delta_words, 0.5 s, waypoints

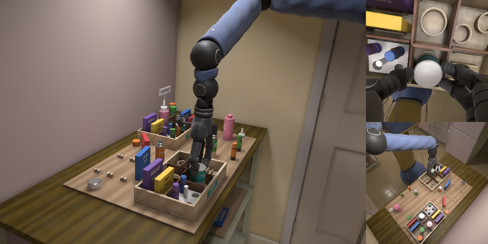R 76 455 857, -1 100 1, 36 -1 93, 43, tips 0 -33 176, 15 33 178, -15 32 178. Base. Camera 568, 2 34 94, 100 -5 0

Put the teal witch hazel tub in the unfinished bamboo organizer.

R right 1 down 20 away 1 tipaway 0 close 14t500510497i500494499m500492498 B500500499
